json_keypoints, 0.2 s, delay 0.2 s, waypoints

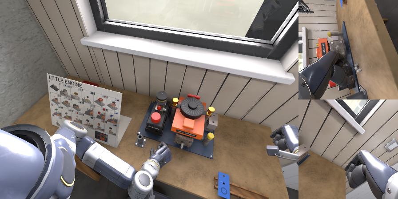R 483 -365 188, 41 -6 -91, 91 -10 41, 0, tips 21 44 80, 17 48 125, 6 44 74, -10 40 66, -22 38 60. L 350 61 34, 64 42 -64, -55 84 0, 22, tips 15 -20 124, 16 -71 125, 6 -44 73, -10 -40 65, -21 -39 59. Base. Camera 106 24 689, 61 21 -76, 32 -95 0
{"right": {"points": [434.6, -357.3, 297.7, 474.3, -363.6, 184.2, 492.5, -365.6, 192.4], "thumb": [21.1, 43.8, 80.4], "index": [17.2, 47.8, 124.5], "middle": [6.1, 43.5, 74.3], "ring": [-10.0, 40.0, 65.8], "little": [-21.9, 38.4, 59.8]}, "left": {"points": [273.4, 10.4, 111.4, 338.8, 78.4, 34.3, 362.1, 42.9, 34.4], "thumb": [15.3, -19.8, 123.9], "index": [15.5, -70.8, 124.9], "middle": [5.8, -43.6, 72.6], "ring": [-9.7, -40.1, 65.2], "little": [-21.3, -39.0, 58.7]}, "base": [0.0, 0.0, 0.000]}

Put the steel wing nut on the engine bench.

{"right": {"points": [434.5, -356.6, 297.7, 474.3, -363.0, 184.2, 492.4, -365.0, 192.5], "thumb": [20.8, 44.1, 80.2], "index": [16.6, 48.5, 125.0], "middle": [6.0, 43.6, 74.9], "ring": [-10.0, 40.0, 65.7], "little": [-22.4, 38.4, 60.7]}, "left": {"points": [273.3, 11.3, 102.4, 338.5, 80.4, 25.5, 363.3, 41.3, 25.4], "thumb": [15.2, -18.3, 124.5], "index": [15.5, -75.6, 125.5], "middle": [5.8, -43.7, 74.6], "ring": [-9.7, -40.6, 66.1], "little": [-21.4, -39.0, 59.1]}, "base": [0.1, 0.2, 0.000]}
